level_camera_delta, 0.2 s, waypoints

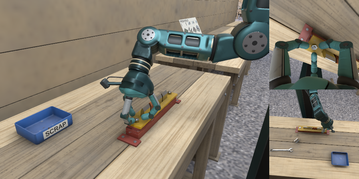R 7 334 537, 0 100 0, 51 0 86, 30, tips 0 -24 136, 20 12 136, -20 12 136. Base. Camera 389, 0 40 92, 100 -1 0

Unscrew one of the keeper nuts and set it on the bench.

R500508500500500500501t500500500i500500500m500500499 B500500500
